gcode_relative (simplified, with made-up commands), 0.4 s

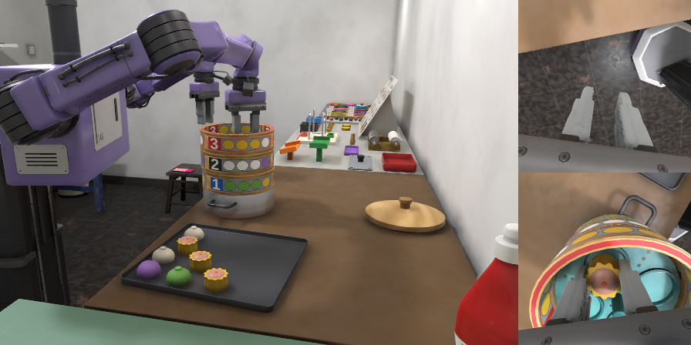R 458 59 1093, 0 0 -100, -96 -29 0, 35. L 317 389 1091, 0 0 -100, -57 -82 0, 28. Base. Camera 485 -1025 1303, 1 96 -27, 100 -1 0

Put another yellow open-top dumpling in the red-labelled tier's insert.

T1 G91 G1 X0.3 Y0.4 Z-4.9 A0.0 B0.0 C0.0 S50.1
